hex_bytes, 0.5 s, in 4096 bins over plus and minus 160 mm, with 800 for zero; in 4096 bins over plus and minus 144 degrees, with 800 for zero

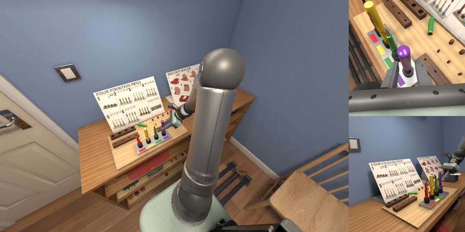R -63 571 470, -71 71 -3, -4 0 100, 30. Base. Camera 689, 0 72 70, 100 0 0

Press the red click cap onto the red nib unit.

8718456BB80A7F57E7B90800800800
